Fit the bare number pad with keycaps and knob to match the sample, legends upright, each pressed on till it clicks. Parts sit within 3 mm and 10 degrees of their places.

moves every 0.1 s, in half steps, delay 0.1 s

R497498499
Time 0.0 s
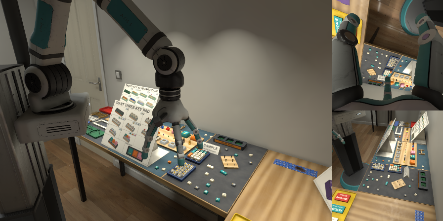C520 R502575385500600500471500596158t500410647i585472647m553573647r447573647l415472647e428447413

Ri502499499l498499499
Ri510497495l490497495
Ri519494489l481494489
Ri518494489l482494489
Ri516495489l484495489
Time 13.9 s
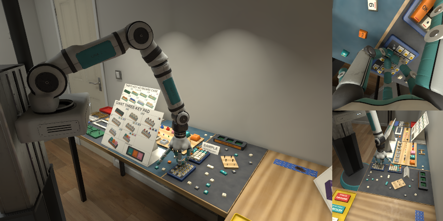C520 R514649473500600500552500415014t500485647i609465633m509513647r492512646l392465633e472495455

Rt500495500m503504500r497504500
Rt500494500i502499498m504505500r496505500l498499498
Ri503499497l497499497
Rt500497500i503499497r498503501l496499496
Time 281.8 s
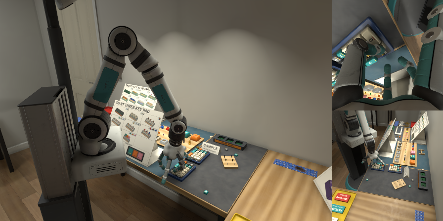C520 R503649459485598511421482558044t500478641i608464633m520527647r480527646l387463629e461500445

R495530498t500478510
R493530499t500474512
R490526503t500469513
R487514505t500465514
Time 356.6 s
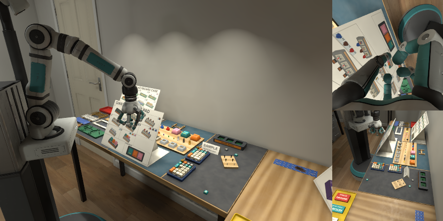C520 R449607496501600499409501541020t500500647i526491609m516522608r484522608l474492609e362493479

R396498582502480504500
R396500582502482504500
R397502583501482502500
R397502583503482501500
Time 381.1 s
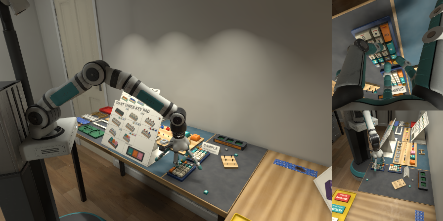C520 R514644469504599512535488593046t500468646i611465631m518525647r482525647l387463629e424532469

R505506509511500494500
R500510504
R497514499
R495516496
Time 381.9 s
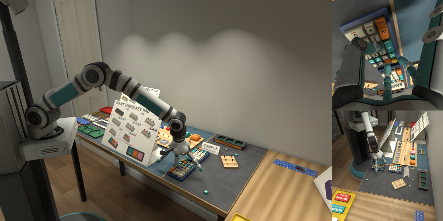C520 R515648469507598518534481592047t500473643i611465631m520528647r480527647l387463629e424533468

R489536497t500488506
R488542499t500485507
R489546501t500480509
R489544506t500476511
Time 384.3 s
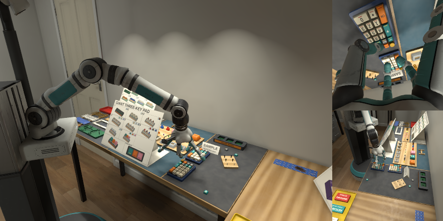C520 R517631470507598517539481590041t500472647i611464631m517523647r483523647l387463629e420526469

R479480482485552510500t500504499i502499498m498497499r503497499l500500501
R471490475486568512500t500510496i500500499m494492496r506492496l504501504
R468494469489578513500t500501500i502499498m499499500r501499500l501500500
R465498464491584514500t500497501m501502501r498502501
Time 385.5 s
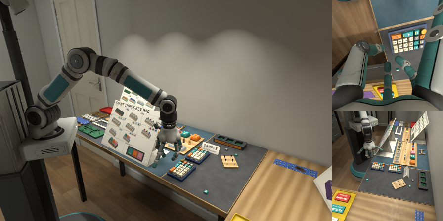C520 R500627452500600500595500468035t500474647i613463629m515521647r485521646l389464631e411517466

hold
hold
hold
hold
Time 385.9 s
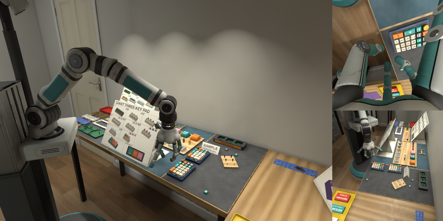C520 R500627452499600500594501465035t500474647i613463629m515521647r485521646l388464630e411517466

hold
hold
hold
hold
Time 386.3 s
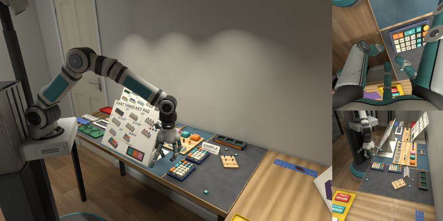C520 R500627452499600500594501465035t500474647i613463629m515521647r485521646l388464630e411517466

hold
hold
hold
hold
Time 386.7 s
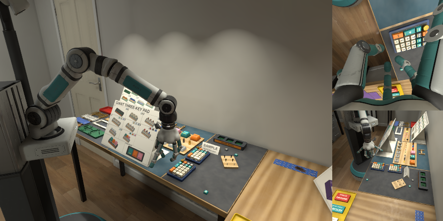C520 R500627452499600500594501465035t500474647i613463629m515521647r485521646l388464630e411517466

done
